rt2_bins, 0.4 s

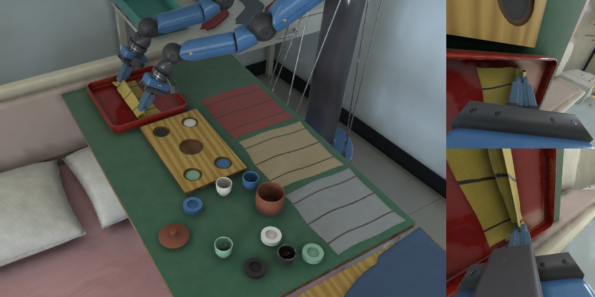R 770 -183 44, 58 2 -82, 81 3 58, 4. L 764 21 43, 58 2 -81, 81 3 58, 3. Base. Camera 1183 1352 1097, -36 -64 -67, -88 48 2

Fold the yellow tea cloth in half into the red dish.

0 130 128 124 128 127 128 238 129 128 125 127 127 128 243 128 128 128
